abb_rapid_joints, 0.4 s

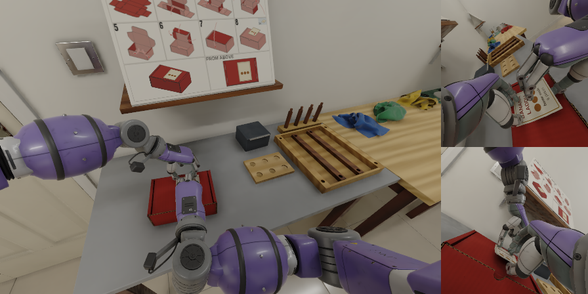R joints 53 21 -78 117 -47 -92 80, 464 -1 96, 67 -7 -74, 74 -9 67, 31, tips 15 23 123, 24 69 125, 6 69 125, -10 40 66. L joints 110 27 -105 81 113 -42 -43, 531 1 86, 0 0 -100, -13 99 0, 27, tips 15 -26 124, 23 -69 126, 6 -67 125, -10 -40 67. Torso joints 440. Base. Head -15 42. Camera 163 -22 530, 72 -19 -67, -26 -97 0
T_ROB_R: MoveAbsJ [53.1,20.8,-78.2,117.0,-47.1,-92.5,79.8], vmax, fine, tool0;
T_ROB_R: g_MoveTo 31.3;
T_ROB_R: Set_thumb [15.0,22.6,122.9];
T_ROB_R: Set_index [24.2,69.0,125.3];
T_ROB_R: Set_middle [5.7,68.7,124.7];
T_ROB_R: Set_ring [-10.0,40.4,65.9];
T_ROB_L: MoveAbsJ [109.8,27.3,-105.0,80.8,113.4,-41.7,-42.9], vmax, fine, tool0;
T_ROB_L: g_MoveTo 27.4;
T_ROB_L: Set_thumb [15.1,-25.7,124.2];
T_ROB_L: Set_index [23.5,-69.1,125.9];
T_ROB_L: Set_middle [6.1,-67.1,125.4];
T_ROB_L: Set_ring [-9.9,-40.3,66.5];
Set_torso [439.6];
Set_base [0.0,0.0,0.0];
Set_head [-15.0,41.9];

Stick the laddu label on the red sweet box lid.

T_ROB_R: MoveAbsJ [52.8,20.7,-78.2,119.0,-47.2,-93.8,78.2], vmax, fine, tool0;
T_ROB_R: g_MoveTo 38.5;
T_ROB_R: Set_thumb [15.0,15.6,124.9];
T_ROB_R: Set_index [24.2,69.4,125.5];
T_ROB_R: Set_middle [5.3,69.7,124.8];
T_ROB_R: Set_ring [-10.1,40.4,66.2];
T_ROB_L: MoveAbsJ [109.7,27.1,-105.3,80.5,113.3,-41.9,-42.9], vmax, fine, tool0;
T_ROB_L: g_MoveTo 28.3;
T_ROB_L: Set_thumb [15.1,-24.9,124.3];
T_ROB_L: Set_index [23.7,-68.8,126.0];
T_ROB_L: Set_middle [5.9,-68.5,126.2];
T_ROB_L: Set_ring [-9.9,-40.3,65.9];
Set_base [0.0,-0.1,0.0];
